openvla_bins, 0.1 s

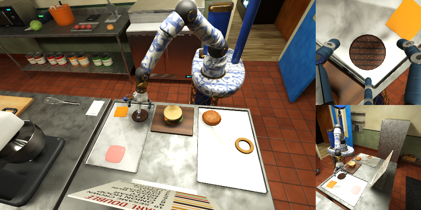R -115 32 910, -16 74 65, -3 -66 75, 126, tips 0 -71 147, 61 36 147, -62 36 147. Base. Camera 755, -10 -65 -75

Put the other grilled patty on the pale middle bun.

128 131 130 132 135 121 228 128 128 128 128 128 128 128 128 128 128 128 128
